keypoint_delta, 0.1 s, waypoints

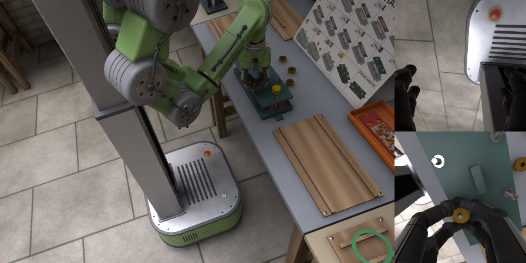R 80 719 730, 0 100 0, 100 0 -6, 0, tips 20 -4 146, 18 3 145, -18 6 147, -18 0 144. L -251 1076 952, -27 96 5, 28 12 -95, 126, tips 18 74 147, 18 -74 147, -18 -74 147, -18 74 147. Base. Camera 1601, -12 78 61, 99 15 0

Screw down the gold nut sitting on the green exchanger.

R500499501486501500514500499t499490501i500513502m500508500r500484504 L500500500 B500500500
